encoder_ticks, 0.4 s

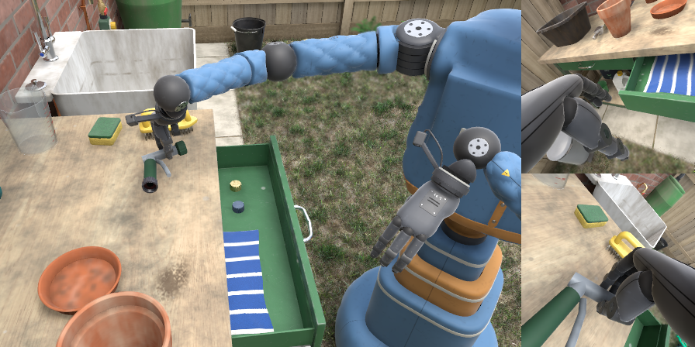R joints 79 58 -61 58 43 -110 107, 515 -645 231, 1 6 -100, -48 -88 -6, 17, tips 16 28 123, 25 61 125, 6 62 124, -13 41 58. L joints 71 6 -71 112 33 -102 88, 451 -85 245, -2 -21 -98, -100 4 1, 80, tips 17 -1 125, 28 -96 126, 6 -99 125, -17 -98 121. Torso joints 337. Camera 1038 33 853, -61 -46 -64, -61 79 2
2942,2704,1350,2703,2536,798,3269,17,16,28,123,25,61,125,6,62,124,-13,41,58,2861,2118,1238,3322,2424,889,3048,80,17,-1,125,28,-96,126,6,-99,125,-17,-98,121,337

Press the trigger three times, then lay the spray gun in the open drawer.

2930,2734,1432,2848,2665,749,3277,3,21,65,106,23,39,116,6,44,116,-13,42,56,2846,2175,1320,3301,2475,1089,3036,66,17,-17,125,27,-87,126,6,-91,125,-17,-96,121,337
